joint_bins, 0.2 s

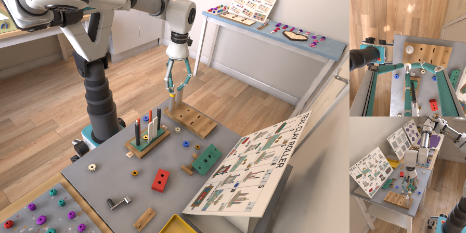R joints 119 11 -105 118 108 -70 124, 430 103 147, 0 0 -100, 92 -39 0, 26, tips 0 -20 199, 17 9 200, -16 9 200. Torso joints 307. Base. Camera 835 -450 637, -41 60 -69, 76 64 10

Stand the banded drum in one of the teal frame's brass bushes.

125 127 124 131 121 132 134 52 128 126 128 130 129 128 126 129 128 128 128 128 128
